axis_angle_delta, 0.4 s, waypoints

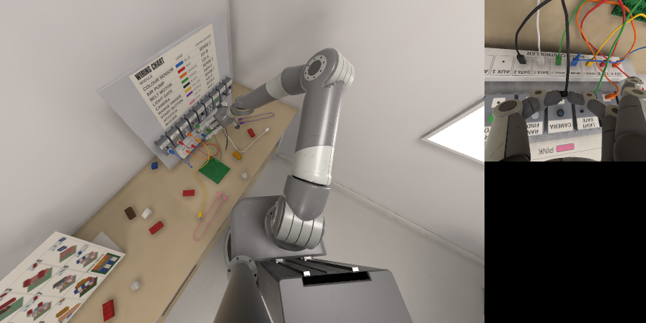R 669 282 188, 28 66 -70, -87 48 11, 9, tips 0 -20 158, 30 112 167, 0 13 161, -30 115 166. Base. Head -4 62. Camera 5 152 923, 47 -3 -88, -7 -100 0

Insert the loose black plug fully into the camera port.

position: 1.1 1.3 -1.3; rotation: -0.08 -1.00 0.00 0.5; gripper: 0.0; thumb: 0.0 0.9 -0.6; index: 0.0 0.6 -0.5; middle: 0.0 -1.4 -0.8; ring: 0.0 0.4 -0.4
base: 0.0 0.0 0.0
head: 0.1 0.0
